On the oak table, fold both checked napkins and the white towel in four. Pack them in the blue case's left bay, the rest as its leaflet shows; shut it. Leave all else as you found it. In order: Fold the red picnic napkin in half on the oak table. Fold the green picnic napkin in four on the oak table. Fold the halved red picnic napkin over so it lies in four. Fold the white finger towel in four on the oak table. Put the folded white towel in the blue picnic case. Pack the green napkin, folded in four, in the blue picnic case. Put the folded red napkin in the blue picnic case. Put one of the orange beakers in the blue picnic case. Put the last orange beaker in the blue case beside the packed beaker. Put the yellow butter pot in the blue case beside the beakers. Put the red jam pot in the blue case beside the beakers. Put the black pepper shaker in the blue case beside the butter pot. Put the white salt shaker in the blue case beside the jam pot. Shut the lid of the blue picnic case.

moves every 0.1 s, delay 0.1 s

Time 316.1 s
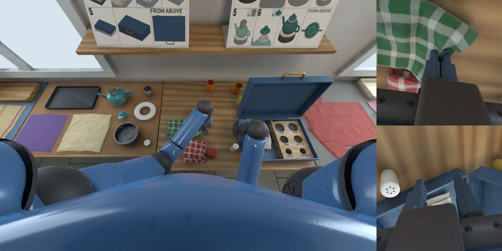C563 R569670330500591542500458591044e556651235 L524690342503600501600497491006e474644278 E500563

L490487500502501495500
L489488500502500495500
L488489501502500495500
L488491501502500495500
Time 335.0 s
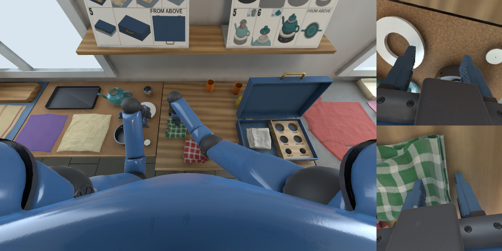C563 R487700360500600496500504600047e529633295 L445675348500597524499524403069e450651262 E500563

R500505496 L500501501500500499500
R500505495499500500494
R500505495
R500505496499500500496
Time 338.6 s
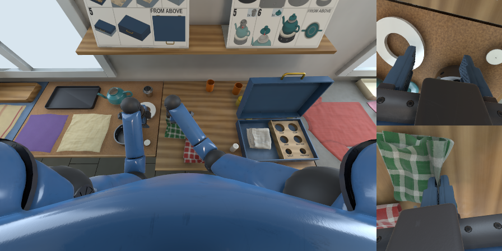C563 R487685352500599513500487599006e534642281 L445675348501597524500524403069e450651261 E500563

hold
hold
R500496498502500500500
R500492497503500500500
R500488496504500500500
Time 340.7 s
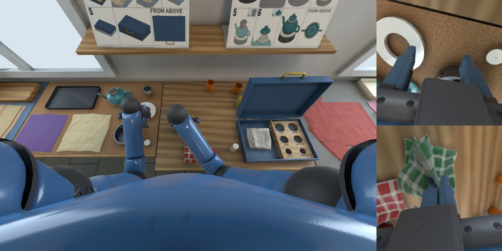C563 R495660342500590544500456590006e542649266 L445675348501597524500524403069e450651261 E500563

R508494497
R504497499501501500500
R502499500
hold
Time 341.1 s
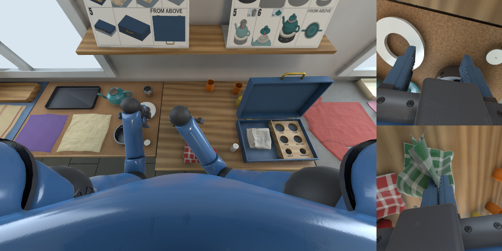C563 R497659341500589545501455589006e543649265 L445675348501597524500524403069e450651261 E500563

hold
hold
hold
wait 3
R505498499
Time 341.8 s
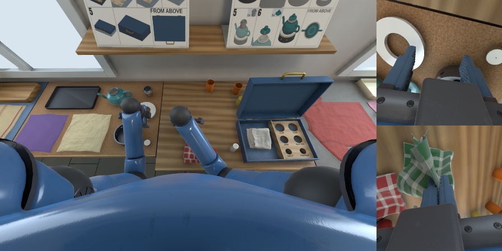C563 R497659341500589545501455589006e543649265 L445675348501597524500524403069e450651261 E500563

R512495499501499500500
R520493499
R525491498501500500500
R526491498501500500500
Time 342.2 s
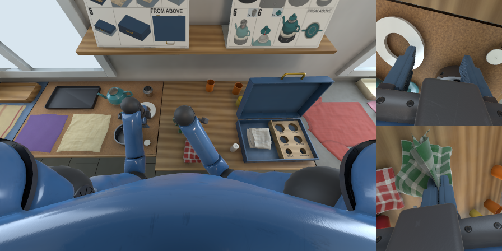C563 R505656341500589546500454589006e546650263 L445675348501597524500524403069e450651261 E500563

R526492498501500500500
R527493498502500500500
R527494499
R527495499
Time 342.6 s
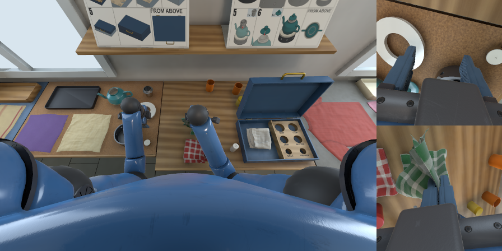C563 R516653340500588548500452588006e551651259 L445675348501597524500524403069e450651261 E500563

R527497499501500499500
R527497499
R527497499
R527497499
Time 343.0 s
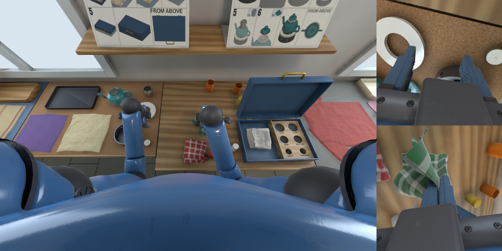C563 R527652340500587549500451587006e555652256 L445675348501597524500524403069e450651261 E500563

R528498499501500500500
R528498499
R528498499
R528498499
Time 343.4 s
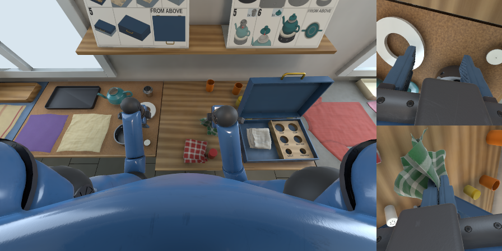C563 R541651339499587550500450587006e557652252 L445675348501597524500524403069e450651261 E500563

R528498500501501500500
R527498500
R527499499501500499500
R528499499
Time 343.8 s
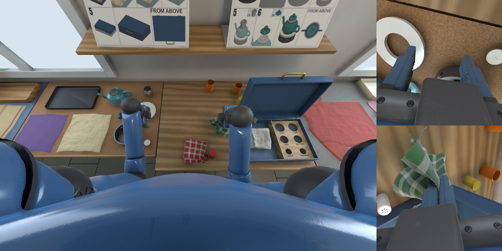C563 R553650339500586551500449586006e559652249 L445675348501597524500524403069e450651261 E500563

R528499499501500500500
R528499499
R528500499
R527500499
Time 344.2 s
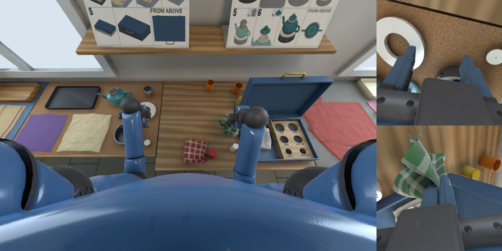C563 R564650339499586551500449586006e559652249 L445675348501597524500524403069e450651261 E500563

R527500499
R528500499
R528501499499500499500
R527501499
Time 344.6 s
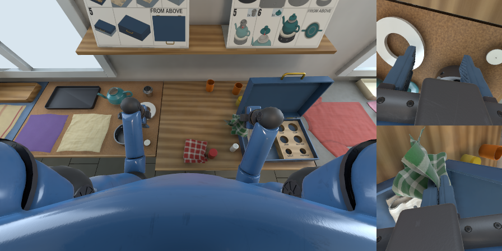C563 R576650339500586551500449586006e560652251 L445675348501597524500524403069e450651261 E500563

R527501499
R528502499
R528502500499501500500
R527502500
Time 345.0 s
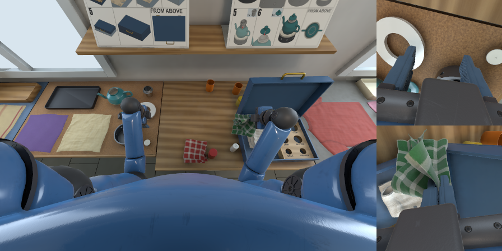C563 R590651338500587550500450587006e562652254 L445675348501597524500524403069e450651261 E500563

R527502499
R528503498
R528503499499500500500
R527503499
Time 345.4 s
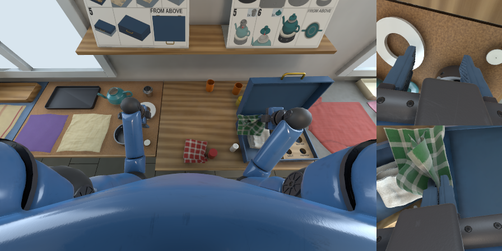C563 R602653338500587549500451587006e566651258 L445675348501597524500524403069e450651261 E500563

R526503499
R522502500
R516501500
R508500500
